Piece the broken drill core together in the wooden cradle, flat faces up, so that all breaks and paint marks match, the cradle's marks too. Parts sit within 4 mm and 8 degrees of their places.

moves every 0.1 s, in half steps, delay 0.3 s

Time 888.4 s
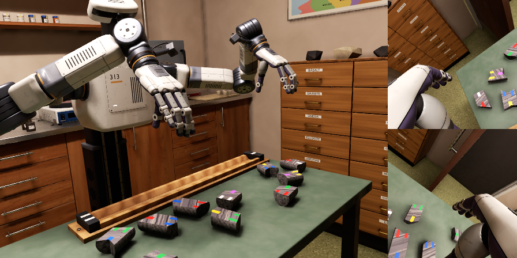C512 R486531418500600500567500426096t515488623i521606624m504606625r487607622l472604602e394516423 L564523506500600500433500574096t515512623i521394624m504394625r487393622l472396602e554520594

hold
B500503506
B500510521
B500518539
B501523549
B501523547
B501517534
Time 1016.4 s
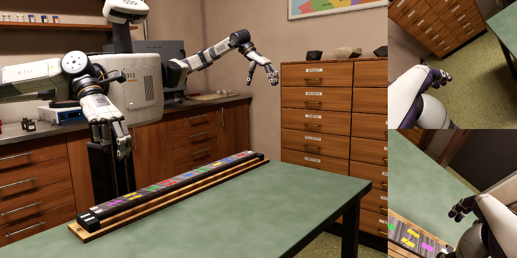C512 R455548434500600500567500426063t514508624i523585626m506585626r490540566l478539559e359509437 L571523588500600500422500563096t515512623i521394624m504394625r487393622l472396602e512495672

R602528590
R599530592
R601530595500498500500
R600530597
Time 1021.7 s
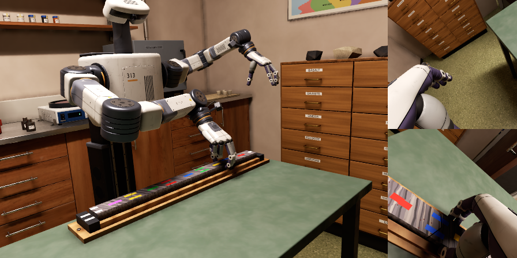C512 R519579494500600500567500426044t516516624i524575626m507575626r490542557l478541551e452530445 L571523588500600500422500563096t515512623i521394624m504394625r487393622l472396602e512494672

Rt500494500i500506500m500506500r500499506
Rt500499500i500501500r500499504l500499506
R500494500t500501500
R500484500r500500502e504484499
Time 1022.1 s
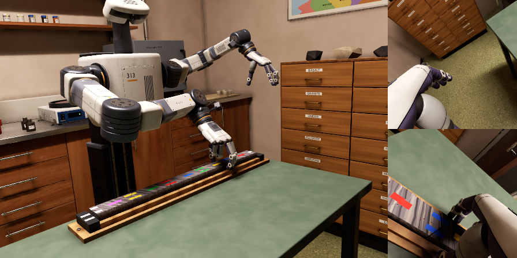C512 R518579494500600500568500426063t516507625i524586626m506586626r490541559l479540553e452530445 L571523588500600500422500563096t515512623i521394624m504394625r487393622l472396602e512494672

R500462500r500500502l501500502
R500434500r500500502
R500416500r500500502e511442494
R500410500498500501500t500501500r500500502e515418496
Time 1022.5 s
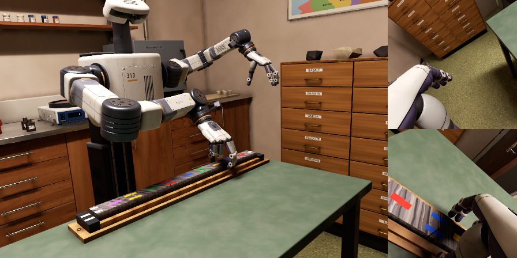C512 R518577494500600500567500426063t515508625i524586626m507586626r490540563l478539558e453528444 L571523588500600500422500563096t515512623i521394624m504394625r487393622l472396602e512494672

R500416500e513398497
R501418502e504392499
R500422500e500406500
R500424500e496422501
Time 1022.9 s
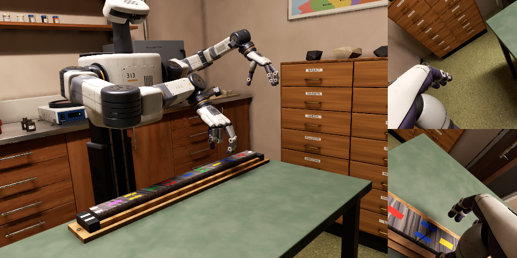C512 R518562494500600500567500426063t515508625i524586626m506586626r490540566l479539559e455514443 L571523588500600500422500563096t515512623i521394624m504394625r487393622l472396602e511494673

R500440500e494438502
R502462499e494452502
R500482500e497470503
Re497488500
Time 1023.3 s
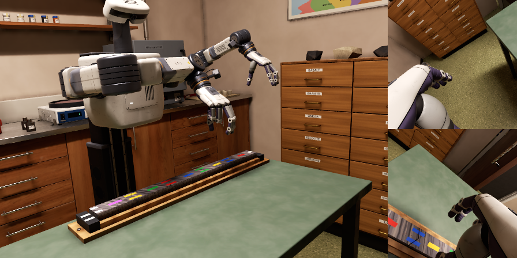C512 R518547494500600499567500426062t515509625i524586626m507586626r490540566l479539559e454498443 L571523588500600500422500563096t515512623i521394624m504394625r487393622l472396602e512494672

R500498500
hold
hold
hold
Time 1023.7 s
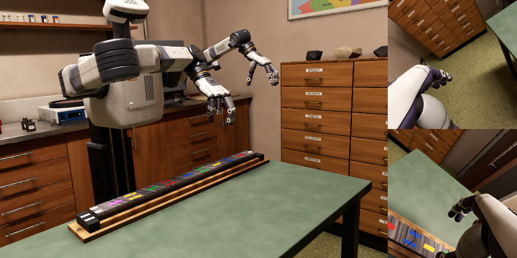C512 R518543494500600499567500426062t515509625i524586626m507586626r490540566l479539559e454494444 L571523588500600500422500563096t515512623i521394624m504394625r487393622l472396602e512494672

hold
hold
hold
hold
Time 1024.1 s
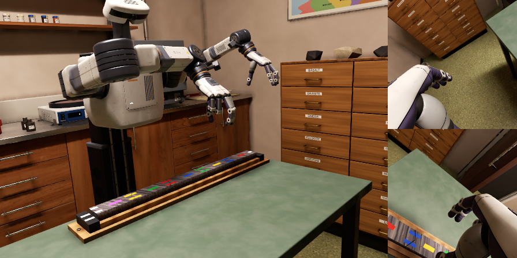C512 R518543494500600499567500426062t515509625i524586626m507586626r490540566l479539559e454494444 L571523588500600500422500563096t515512623i521394624m504394625r487393622l472396602e512494672

hold
hold
hold
hold
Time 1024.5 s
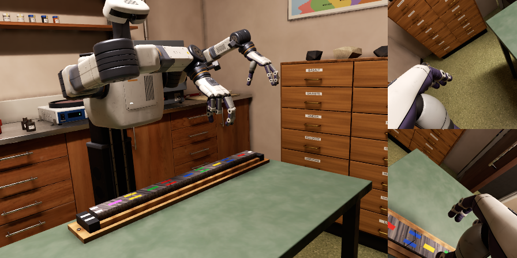C512 R518543494500600499567500426062t515509625i524586626m507586626r490540566l479539559e454494444 L571523588500600500422500563096t515512623i521394624m504394625r487393622l472396602e512494672

done
